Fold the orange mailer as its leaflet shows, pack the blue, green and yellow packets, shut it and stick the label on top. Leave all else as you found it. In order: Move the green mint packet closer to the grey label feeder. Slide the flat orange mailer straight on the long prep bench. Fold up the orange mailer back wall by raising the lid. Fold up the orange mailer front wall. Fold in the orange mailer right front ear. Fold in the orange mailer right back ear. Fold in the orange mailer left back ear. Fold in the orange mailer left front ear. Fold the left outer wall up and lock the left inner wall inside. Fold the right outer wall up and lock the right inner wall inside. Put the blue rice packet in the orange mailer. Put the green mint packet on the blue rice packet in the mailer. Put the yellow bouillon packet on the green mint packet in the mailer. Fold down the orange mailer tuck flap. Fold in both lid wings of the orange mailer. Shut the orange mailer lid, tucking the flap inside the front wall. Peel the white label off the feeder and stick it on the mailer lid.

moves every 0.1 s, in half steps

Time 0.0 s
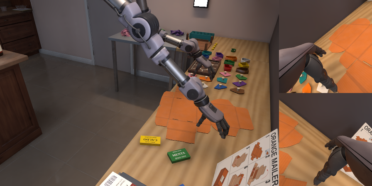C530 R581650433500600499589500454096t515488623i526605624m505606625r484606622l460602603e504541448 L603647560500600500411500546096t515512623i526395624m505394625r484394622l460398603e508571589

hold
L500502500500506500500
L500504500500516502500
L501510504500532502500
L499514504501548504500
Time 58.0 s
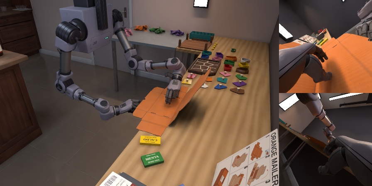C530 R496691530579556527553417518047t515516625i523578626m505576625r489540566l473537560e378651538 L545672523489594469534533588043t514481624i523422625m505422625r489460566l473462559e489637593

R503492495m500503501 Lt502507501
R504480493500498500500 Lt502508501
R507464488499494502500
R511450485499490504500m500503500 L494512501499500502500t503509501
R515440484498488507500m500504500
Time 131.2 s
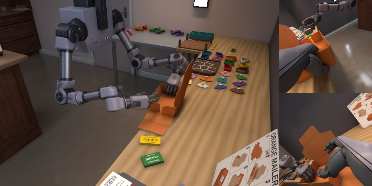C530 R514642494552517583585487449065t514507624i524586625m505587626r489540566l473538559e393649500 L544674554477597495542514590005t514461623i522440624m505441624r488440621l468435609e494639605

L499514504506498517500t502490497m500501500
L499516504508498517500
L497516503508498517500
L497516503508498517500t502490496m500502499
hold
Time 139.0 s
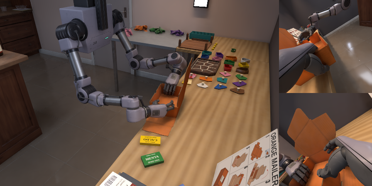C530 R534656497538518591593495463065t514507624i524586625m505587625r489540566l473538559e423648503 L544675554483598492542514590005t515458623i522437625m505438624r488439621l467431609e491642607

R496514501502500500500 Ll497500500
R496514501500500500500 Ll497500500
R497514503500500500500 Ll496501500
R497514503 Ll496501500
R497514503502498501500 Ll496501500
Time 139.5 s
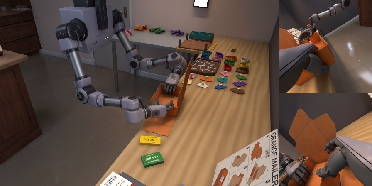C530 R534657497538518591592491463064t517507624i524586625m505587625r489540566l473538559e422648503 L544674554483598492542514590005t515458623i522437625m505438624r488439621l467431609e491642607

Ll496501500
Rt497500501 Lr500502499l496501500
R496514501501500504500 Ll496501500
Rt496500500 Ll496501500
Lr500501500l496501500
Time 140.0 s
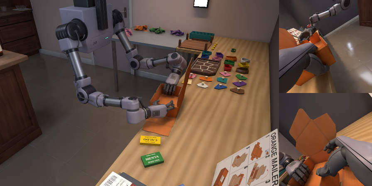C530 R534657497538518591593490464064t517507625i524586625m505587625r489540566l473538559e423648503 L544675554483598492542515590005t515458623i522437625m505438624r488440621l467431609e491642607

Rt497501500i500498501m500499500r500500499 Ll496501500
Rt498506499i500496500m500496499r500500497l500500498 Ll496501500
Rt498503500i500498500m500497500 Ll496500500
Rm500499500r500500497l500500497 Lr500502499l495500500
Rr500501498 Lm500500501l495500500
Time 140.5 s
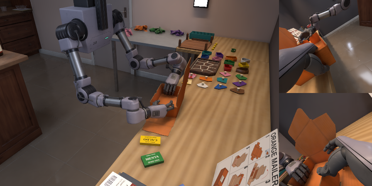C530 R534657497538518591593490464058t517511625i524584625m505584625r489540563l473538557e423648503 L544675554483598492542515590005t515458623i522437625m505438624r488440621l467430608e491642607

Rt498499500i500501500m500501500l500501499 L498502500500500502500l495501500
R497514503i500501500m500502500 L498502500501500504500
R496516501t498498500r500500501l500500501 L499504502502500508500
Ri500501500 L499504502502500510500
R496516501 L499504502504500509500
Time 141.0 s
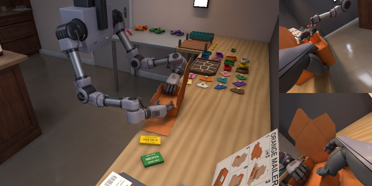C530 R534657497538518591593489464060t517510625i524585625m505585625r489541563l473538557e423647503 L544674554479597493541516590005t515459623i522437625m505438625r488440621l467430608e493641607

Rr500500501l500500501 L497504503505500511500
R497516503i500501500 L497506503505500513500
Rr500500501l500500501 L499508502503500514500
L499508502505500513500t502492498m500502499r500501500l500500501
Lt502492497i500505499
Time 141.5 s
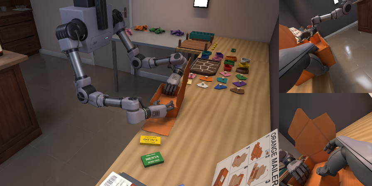C530 R534657497538518591593489464061t518510625i524586625m505585625r489541564l473538558e423647503 L544674554474596494541516590006t514459624i522438625m505438625r488440621l467430609e495639606

Rr500499501 L497508503505498511500
Lt502491497
Lt503491497
hold
hold
L497510503
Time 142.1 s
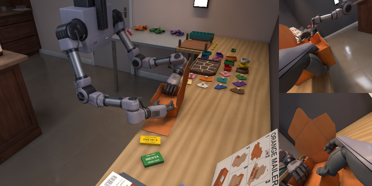C530 R534657497538518591593489464061t518510625i524586625m505585625r489540565l473538558e423648503 L544674554474596494541517590006t514459624i522438625m505439625r488440621l467430609e495639606

hold
L497512503
L497514503505500511500
Ll499501500
L497516503l499501500
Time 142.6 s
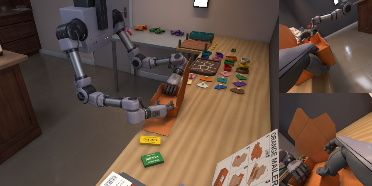C530 R534658497538518591593489464061t518510625i524586625m505585625r489540565l473538558e423647503 L544674554473596494541517590006t515459624i522438625m505439625r488440621l467430609e495639606

Ll499501500
L497516503507498513500t502489496
hold
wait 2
L495516503505498511500t501495498i500503499
L495514503504496507500t500501500i500501500m500501500
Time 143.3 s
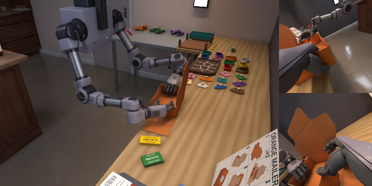C530 R534658497538518591593489464060t518510625i524586625m505584625r489540565l473538558e423648503 L544674554474596494541517590006t515459624i522438625m505439625r488440621l467431609e495639606

L494510501505494503500i500499500m500499500r500499500l500499500
L494506501503492497500
L494502499501492494500t500501500i500498500m500498500r500498500l500498500
L494496499498492490500i500498500m500498500r500498500l500498500
L494492499497492486500t500505500i500495500m500494500r500495500l499494500
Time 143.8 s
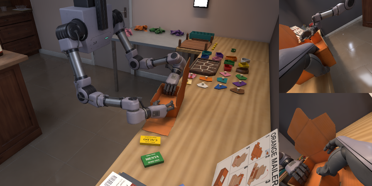C530 R534658497538518591593489464060t517510625i524586625m505584625r489540565l473538558e423648503 L544674554482598492536514592011t514462624i522436625m505437625r488438621l467428609e491642607

L495490497496492484500t500512500i501494500m500493500r499494500l499494500
L495492497496494484500t500512500i500496500m500495500l499496500
L498492499497494486500t500507500m500499500l500499500
L496494501499494488500i500501500m500502500l500502500
L496496501500496492500i500502500r500500501l501503500
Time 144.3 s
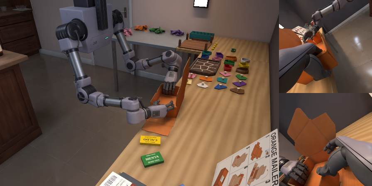C530 R534658497538518591593489464060t517511625i524586625m505585625r489540565l473538558e423648503 L543671553495599489533512594027t514474624i522431625m505432625r487432621l466424609e484645607

Ll501503500
Ll501503500
Ll501503500
hold
Ll501503500
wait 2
Ll500501500
L497502503
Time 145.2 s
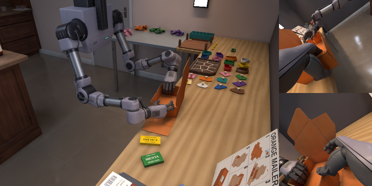C530 R534658497538518591593489464060t517510625i524586625m505585625r489540565l473538558e423648503 L543671553496599489533512594026t514474624i522433625m505433625r487432622l467431609e483645606

hold
hold
hold
L502488500498500500500
L504470501496498501500
L508444500492496502500
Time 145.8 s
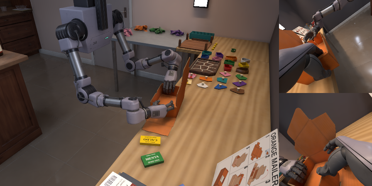C530 R534658497538518591593489464060t517511625i524586625m505585625r489540565l473538558e423647503 L544669553496599487532513594026t514474624i522433625m505433625r487432622l467431609e484645607

L511428502490494502500
L522426505488496501500
L529444509488500501500
L530474513491504498500
L526500512495506495500
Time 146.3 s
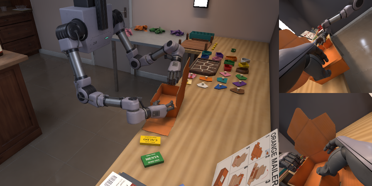C530 R534658497538518591593489464060t517511625i524586625m505584625r489540565l473538558e423648503 L550654554496598479531521593025t514474624i522433625m505433625r487432622l467431609e493642612

L514518507497504497500
L505524503
L499522502
L499522504500500500500m500499501
L497522505m500499503
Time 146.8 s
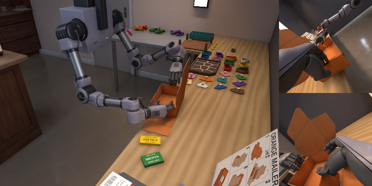C530 R534658497538518591593489464060t517511625i524586625m505584625r489540565l473538558e423647503 L552656554498597476533523591025t514474624i522433625m505433623r487432622l467431609e494642614

hold
Li500500501m500499504
Lm500498504
Lm500498504
Lm500498504
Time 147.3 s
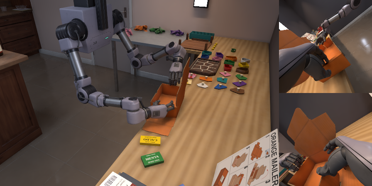C530 R534658497538518591593489464060t517511625i524586625m505584625r489540565l473538558e423647503 L552656554498597475534524591025t514473624i522433626m505433624r487432622l467431609e494642614

Lm500498504
Rt498499499i500495500m500498500l500500501 Lt501501500i500499499m500497504r500499500
R494510501t498503499i499493500m500496500 L495516503t501504500i500495499m500492504r500496500l499496500
R494500501t498508499i499492500m500494500r500501498l500500498 L495508503t500508500i501491499m500487504r499492500l499493500
R491488490t498512499i499492499m500492499r500500497 L492492494t500509500i501489500m500483503r499491500l498491500
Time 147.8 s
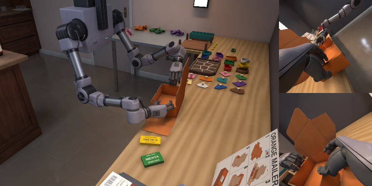C530 R534657497538518591593491464049t516516624i523578625m505580625r489540564l473538558e423648503 L552656555498597476533523591036t515479624i523426625m505429626r487427622l466426609e494642614

R491476471t499512499i499493499m500492499r500500497 L490476478501498504500t500507500i501494500m500482503
R495476446t500510499i500494499m500493499r500500497l500500498 L489468447495496505500m500491500
R501488426499502502500t499494501i500503501m500502501r500500504l500500503 L489472422492494508500m500503498
R510510430495502505500 L486488417490494509500m500507497
R508514457495502505500 L489498447m500506498
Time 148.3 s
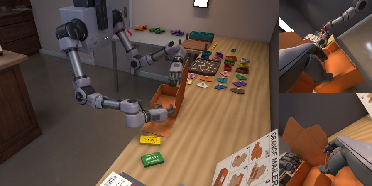C530 R534655482538520590593493463044t515518624i523577626m505577625r489540566l473538559e424643493 L549650539493595471528530591048t515484624i523422625m505421625r486422622l465422609e493640603

L496502483
L501502504500498500500
L499502502
hold
hold
